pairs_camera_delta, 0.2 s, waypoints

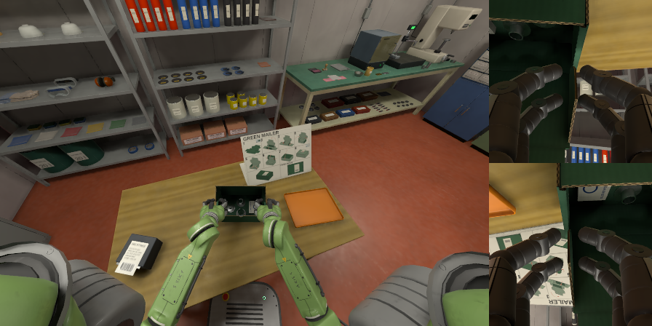R 94 188 740, -1 -10 99, -100 -1 -1, 17, tips 18 -17 147, 18 16 146, -18 17 147, -18 -17 146. L -124 188 738, -1 -11 99, -100 2 0, 17, tips 18 17 146, 18 -17 147, -18 -16 147, -18 17 147. Base. Camera 820, 0 -66 -76

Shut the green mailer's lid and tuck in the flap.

R: position x=+0 y=-16 z=-29 rotation rx=-7.0 ry=+0.1 rz=-1.0 grip=+1 index index_x=+0 index_y=+0 index_z=+0 middle middle_x=+0 middle_y=+1 middle_z=+0 ring ring_x=+0 ring_y=+0 ring_z=+0 | L: position x=+0 y=-15 z=-28 rotation rx=-7.1 ry=+0.2 rz=+1.0 grip=+1 thumb thumb_x=+0 thumb_y=+0 thumb_z=+0 index index_x=+0 index_y=+0 index_z=+0 middle middle_x=+0 middle_y=-1 middle_z=+0 ring ring_x=+0 ring_y=-1 ring_z=+0 | base forward=+0 left=+1 turn_left=+0.0
